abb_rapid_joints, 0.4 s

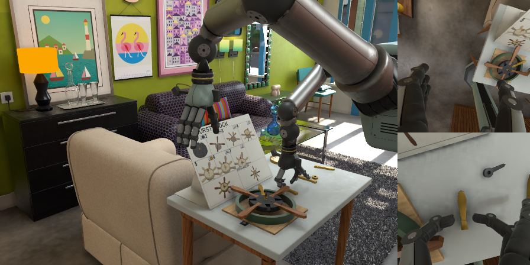R joints 90 23 -124 105 -61 -9 -86, 436 -143 25, -2 -8 -100, -25 -96 8, 30, tips 0 -25 129, 23 102 129, 0 23 131, -23 100 131. L joints 147 51 -142 110 -76 29 -128, 478 365 351, 0 0 -100, 9 -100 0, 126, tips 0 76 145, 23 -74 147, 0 -74 147, -23 -74 147. Torso joints 799. Base. Camera -109 1091 640, 61 -74 -29, -77 -64 1
T_ROB_R: MoveAbsJ [89.5,23.2,-124.4,104.9,-61.1,-8.6,-85.7], vmax, fine, tool0;
T_ROB_R: g_MoveTo 29.8;
T_ROB_R: Set_thumb [0.0,-24.8,128.6];
T_ROB_R: Set_index [23.0,102.4,129.1];
T_ROB_R: Set_middle [0.0,22.7,130.7];
T_ROB_R: Set_ring [-23.0,100.3,131.2];
T_ROB_L: MoveAbsJ [147.4,51.2,-142.3,110.2,-76.5,28.9,-128.0], vmax, fine, tool0;
T_ROB_L: g_MoveTo 126.1;
T_ROB_L: Set_thumb [0.0,75.7,144.9];
T_ROB_L: Set_index [23.0,-74.0,146.6];
T_ROB_L: Set_middle [0.0,-74.0,146.6];
T_ROB_L: Set_ring [-23.0,-74.0,146.6];
Set_torso [798.9];
Set_base [0.0,0.0,0.0];

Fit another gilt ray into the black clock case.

T_ROB_R: MoveAbsJ [86.9,22.5,-125.3,102.1,-59.4,-9.9,-86.7], vmax, fine, tool0;
T_ROB_R: g_MoveTo 29.5;
T_ROB_R: Set_thumb [0.0,-24.7,128.7];
T_ROB_R: Set_index [23.0,103.0,129.6];
T_ROB_R: Set_middle [0.0,22.4,130.6];
T_ROB_R: Set_ring [-23.0,103.0,128.7];
Set_base [-0.1,-0.1,0.0];
